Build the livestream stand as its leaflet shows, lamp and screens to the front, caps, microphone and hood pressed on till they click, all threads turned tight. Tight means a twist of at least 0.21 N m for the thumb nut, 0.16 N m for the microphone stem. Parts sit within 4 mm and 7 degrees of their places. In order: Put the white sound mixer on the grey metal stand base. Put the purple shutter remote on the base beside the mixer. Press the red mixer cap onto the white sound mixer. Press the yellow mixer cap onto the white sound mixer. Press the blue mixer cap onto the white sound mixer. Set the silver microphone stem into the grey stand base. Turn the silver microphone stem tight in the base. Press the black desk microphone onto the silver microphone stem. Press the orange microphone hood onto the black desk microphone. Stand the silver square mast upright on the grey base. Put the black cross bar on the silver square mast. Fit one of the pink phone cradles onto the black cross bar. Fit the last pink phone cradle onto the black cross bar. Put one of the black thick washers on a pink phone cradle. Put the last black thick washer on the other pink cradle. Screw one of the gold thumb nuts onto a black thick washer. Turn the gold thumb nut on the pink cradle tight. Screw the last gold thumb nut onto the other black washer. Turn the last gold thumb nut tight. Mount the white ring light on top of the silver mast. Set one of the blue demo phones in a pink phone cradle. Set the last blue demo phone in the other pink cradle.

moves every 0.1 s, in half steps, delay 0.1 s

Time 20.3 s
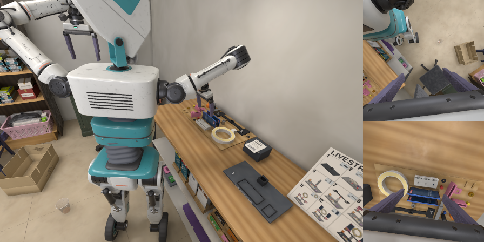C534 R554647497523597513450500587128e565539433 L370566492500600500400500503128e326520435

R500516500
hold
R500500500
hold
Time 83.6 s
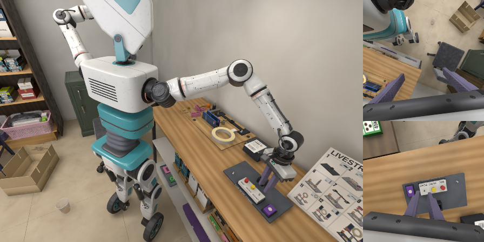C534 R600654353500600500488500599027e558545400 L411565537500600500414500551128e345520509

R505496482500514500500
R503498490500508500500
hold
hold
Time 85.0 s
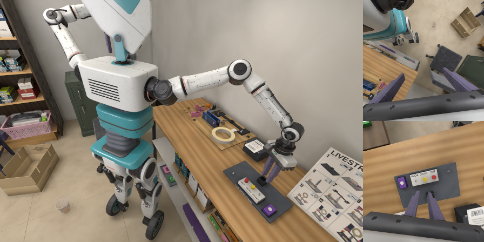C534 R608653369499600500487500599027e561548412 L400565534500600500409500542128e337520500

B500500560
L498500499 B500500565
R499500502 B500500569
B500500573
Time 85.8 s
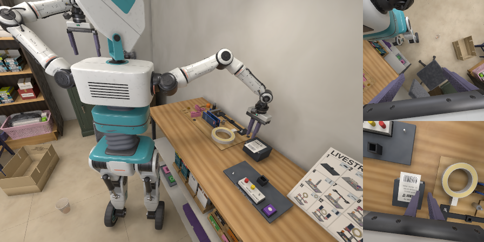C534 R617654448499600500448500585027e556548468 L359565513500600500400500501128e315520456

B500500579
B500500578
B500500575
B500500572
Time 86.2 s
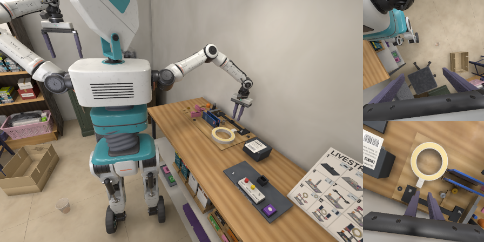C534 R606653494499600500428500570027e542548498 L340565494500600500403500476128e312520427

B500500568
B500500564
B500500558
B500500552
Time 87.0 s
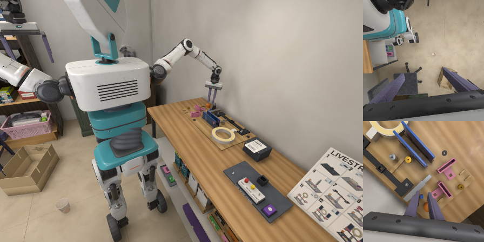C534 R571653552500600499408500540027e510548534 L322565458500600500417500444128e320520386

B500500514
R501500497 L501500502
hold
hold
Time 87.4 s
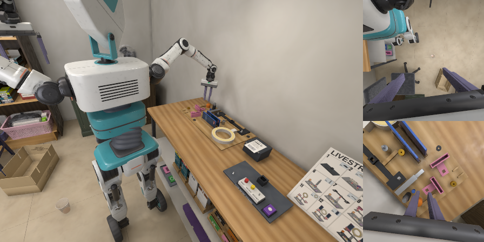C534 R566653559500600500407500536027e505548537 L321565453500600500420500440128e322520381

hold
hold
R506500500500506500500
R515500501500516500500
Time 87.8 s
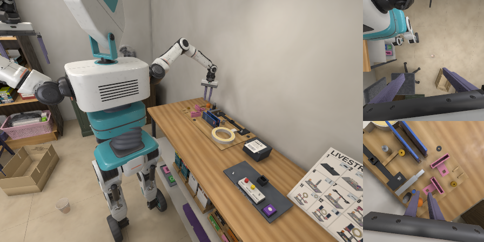C534 R566653558499600500407500536027e505548537 L321565454500600500420500440128e322520382

R524502503500524500500
R531504505500530500500
R533510506500534500500
R535520505501536497500
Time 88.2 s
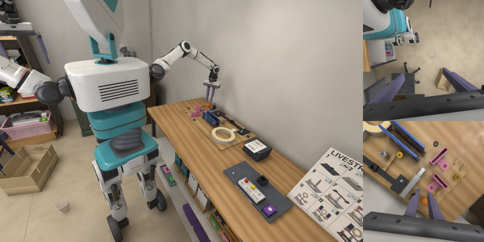C534 R572654559499600500416500554027e508552537 L321565454500600500420500440128e322520382

R533538504501532497500
R527552504500528500500
R518550503500516500500e532534483
R507538502e523518486
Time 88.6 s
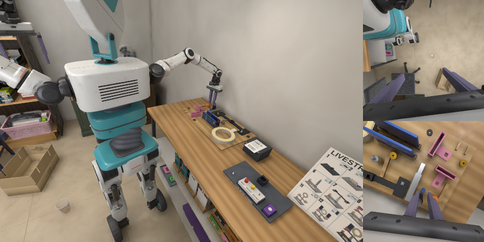C534 R578663560500600499431500572027e515561535 L321565454500600500420500440128e322520382

R499520503502500499500e508504493
hold
hold
R500500500
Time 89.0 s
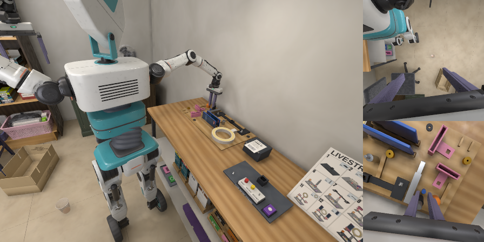C534 R578667560500600500431500572027e518564533 L321565454500600500420500440128e322520382

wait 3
R500514500
R498528501
R500536500499502498500
R500538500
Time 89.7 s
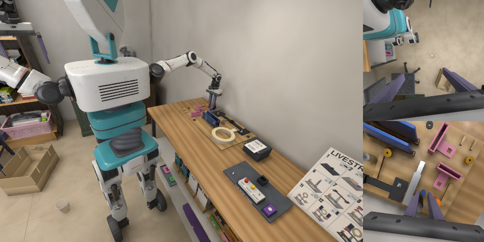C534 R578671560500600500431500573027e519565533 L321565454500600500420500440128e322520382

R500532500500500500500
R500524500
R501512502
hold
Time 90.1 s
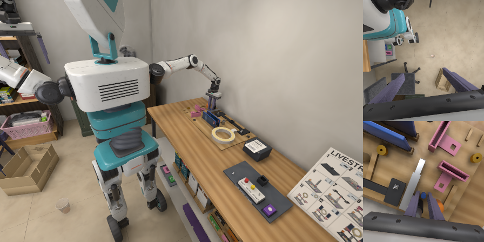C534 R578677560500600500432500573027e522570531 L321565454500600500420500440128e322520382

R500500500
R500500500500500500482
hold
hold
hold
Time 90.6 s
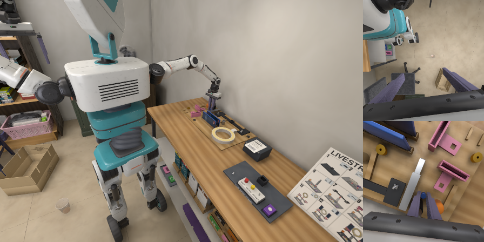C534 R578678560500600500432500573017e522570531 L321565454500600500420500440128e322520382

hold
hold
R499480498
R499456496
R498432488
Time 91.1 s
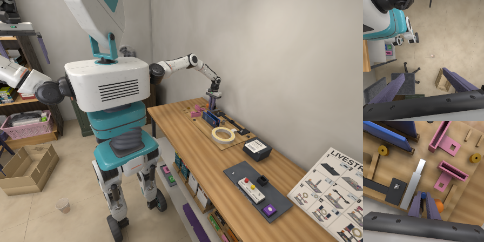C534 R578674560500600500432500573017e521569532 L321565454500600500420500440128e322520382

R500416475
R502414461500502500500
R502422455e479442499
R501442464
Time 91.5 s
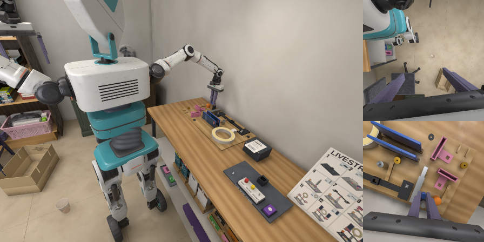C534 R579657554501600501432500574017e515557534 L321565454500600500420500440128e322520382

R500462475
R500482487498502501500
hold
hold
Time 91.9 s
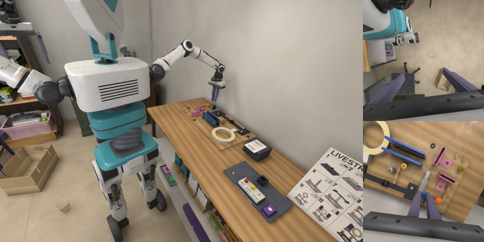C534 R579649549500600500433500574017e512550534 L321565454500600500420500440128e322520382

hold
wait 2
B500500495
B500500487
B500500477
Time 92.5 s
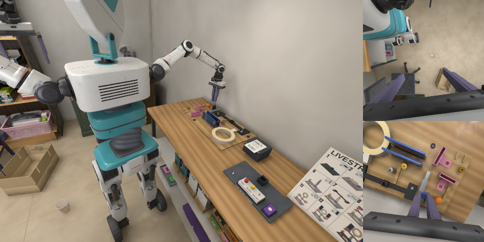C534 R579649548500600500433500575017e513550533 L321565454500600500420500440128e322520382

R502500499 L501500502 B500500468
R503500497 B500500460
B500500452
B500500445
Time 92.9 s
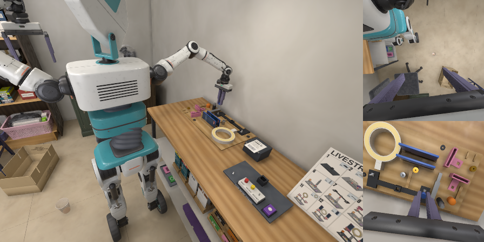C534 R590649533500600500441500580017e522550525 L324566464500600500414500448128e318520393

B500500439
R502502499 L501500502 B500500433
B500500428
B500500425
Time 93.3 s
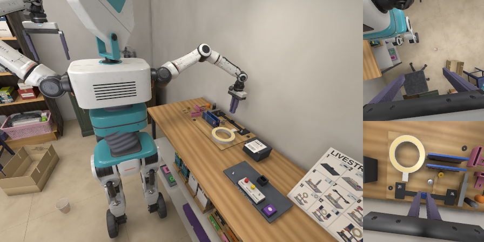C534 R607649501500600500457500590017e539550505 L333566483500600500406500465128e313520414

B500500423
B500500422
B500500422
B500500423
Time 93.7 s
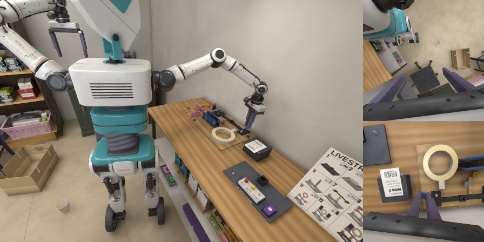C534 R619649456500600500479500598017e554550476 L349566505500600500401500488128e313520442

B500500425
B500500428
B500500432
B500500437
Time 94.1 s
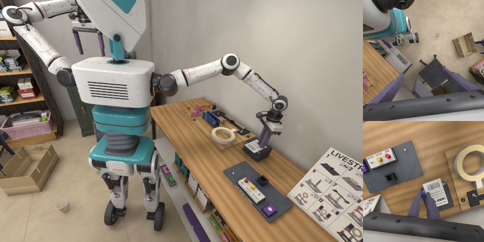C534 R621650411500600500503500600017e562550446 L369565521500600500401500512128e320520469

B500500443
B500500451
R499498502 L498500499 B500500459
B500500466
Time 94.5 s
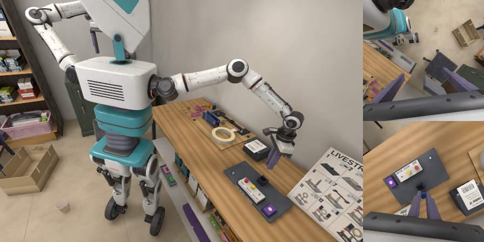C534 R614650376500600500521500598017e563550421 L387565530500600500404500530128e329520487

B500500475
B500500485
R501500502 L498500500 B500500494
hold
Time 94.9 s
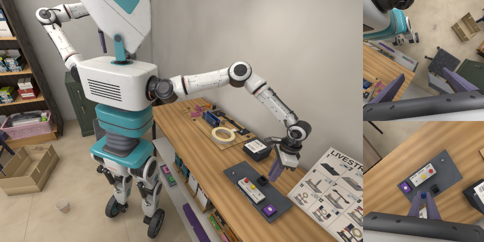C534 R610649362500600500529500596017e562550411 L395565533500600500407500537128e334520495

hold
hold
hold
R489502493
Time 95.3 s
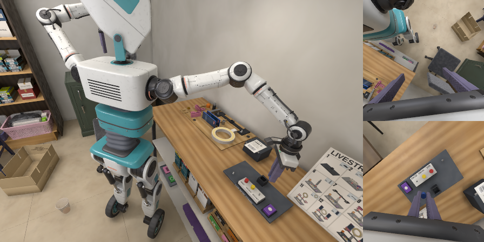C534 R610649362500600500529500596017e562550411 L395565533500600500407500537128e334520495

R475504484
R465516475500502500500
R461532473
R470548479
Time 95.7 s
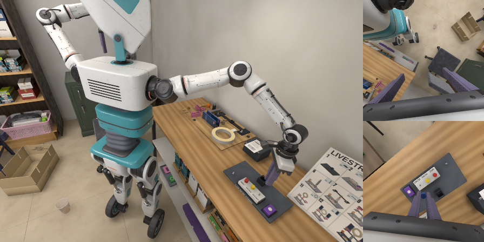C534 R604652358500600500530500596017e562549410 L395565533500600500407500537128e334520495

R484554490
R493544496500502500500
R499528498
R500514500500500500500
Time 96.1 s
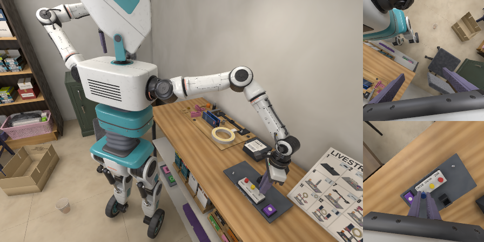C534 R600662355500600500530500595017e563553406 L395565533500600500407500537128e334520495

hold
hold
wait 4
R502508499
R502514499
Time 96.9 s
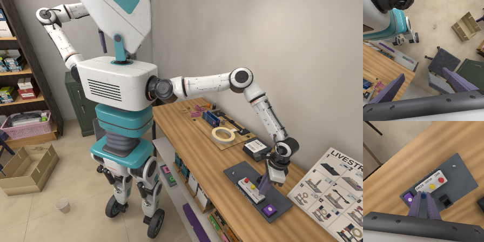C534 R600663355500600500530500595017e563554405 L395565533500600500407500537128e334520495

R500516498
R500516500
R500516500
R502514500
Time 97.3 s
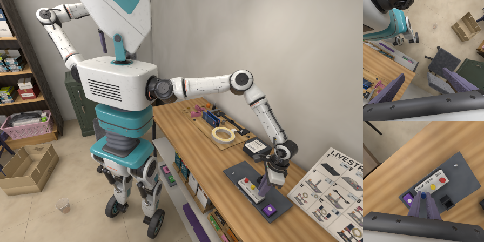C534 R601667355500600500530500595017e563556404 L395565533500600500407500537128e334520495

R500512500
R500512500
R500512500
R500510500
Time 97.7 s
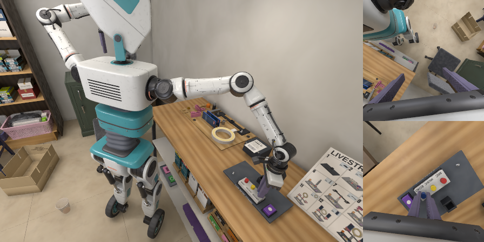C534 R601670355500600500530500595017e563558403 L395565533500600500407500537128e334520495

R500510500
R500514500
R500518500
R500524500
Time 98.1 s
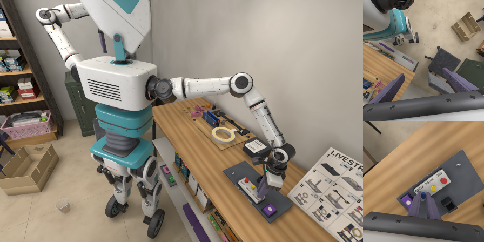C534 R601670355500600500530500595017e563558403 L394566533500600500407500537128e334520495

R500526500
R500528500
R500530500
R500532500
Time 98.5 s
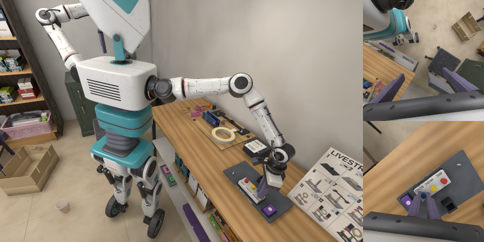C534 R601671355500600499530500595017e563559402 L394566534500600500407500537128e334520495

hold
R500530500
R500524500
R500516500
R500510500
R500506500
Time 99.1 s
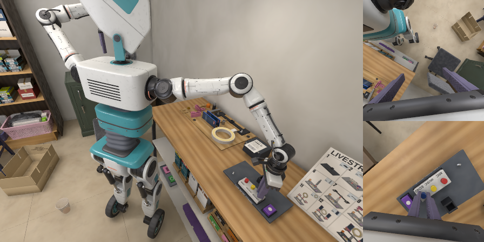C534 R601671355500600500530500595017e563559402 L394566533500600500407500537128e334520495

R500504500
hold
hold
R500500500
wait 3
R500502500500500500510
hold
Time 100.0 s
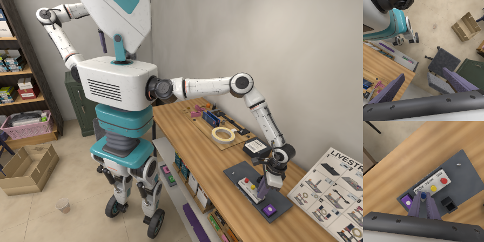C534 R601671355500600500530500595017e563558403 L395565533500600500407500537128e334520495

hold
hold
hold
R500500500
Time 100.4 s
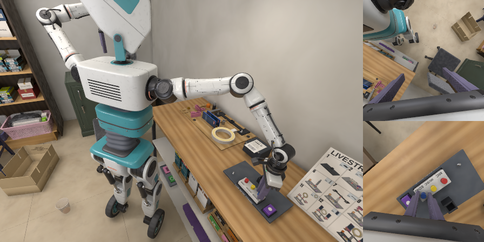C534 R601671355500600500530500595027e563558403 L395565533500600500407500537128e334520495

R500492500
R500476500
R501462504501494502500
R502452511501482502500
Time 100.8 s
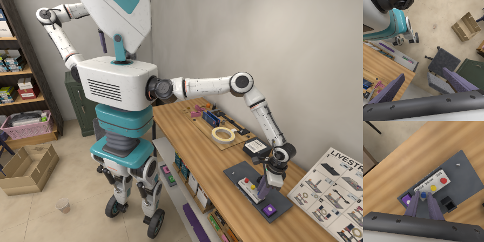C534 R601668355500600500530500595027e563557404 L395565533500600500407500537128e334520495

R503452515500472500503
R504462519500468500500
R504476519500466500500
R504484517500464500500
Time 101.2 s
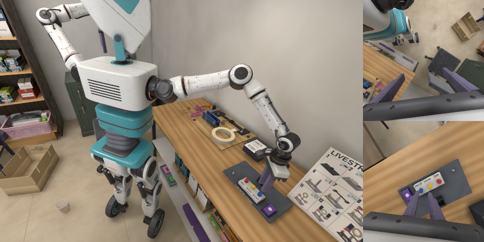C534 R601659359500600500512500599030e562551408 L395565533500600500407500537128e334520495

R506486520500464500500
R505488522500466502500
R505492522500466502500
R504492519500464500503
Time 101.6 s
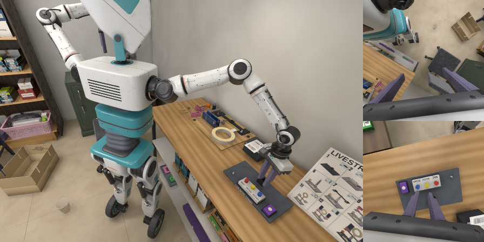C534 R603655363499600500484500599030e561547410 L395565533500600500407500537128e334520495

R504492517500466500500
R504492517500468500500
R504494517500472500500
R503496513500480500500
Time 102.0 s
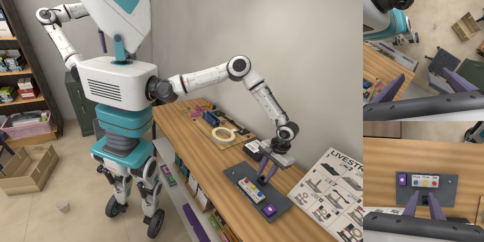C534 R604653367499600499459500591033e560544411 L395565533500600500407500537128e334520495

R503496507500488500500
hold
hold
hold
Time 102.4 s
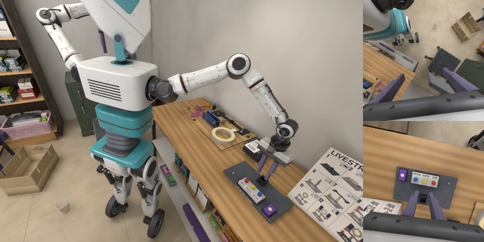C534 R604653369500600499449501586033e559543412 L395565533500600500407500537128e334520495

B500500505
B500500515
B500500527
R500500502 L498500500 B500500538
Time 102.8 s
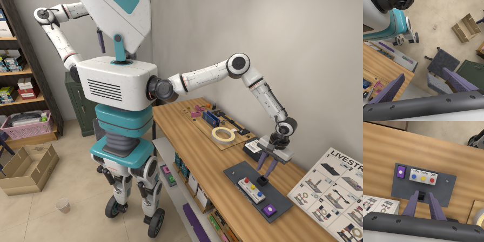C534 R606653374499600499447500585033e560543414 L392565532500600500406500535128e332520493

B500500549
R499500502 L498500499 B500500558
B500500565
R501500503 B500500570
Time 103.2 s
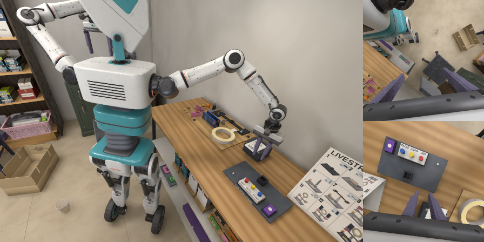C534 R612653404500600499434500575033e560543434 L375565525500600500402500519128e324520479

B500500573
B500500574
L498500499 B500500574
B500500572
